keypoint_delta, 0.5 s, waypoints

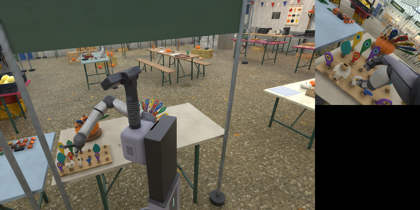R -579 796 959, -25 97 -9, -35 0 94, 35, tips 12 15 105, 20 63 106, 6 63 106, -9 34 55. Base. Camera 936, -2 43 90, 100 5 0

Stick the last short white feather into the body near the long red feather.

R501510500501500495497500504t500500500i500500500m500500500r500500499 B500500500
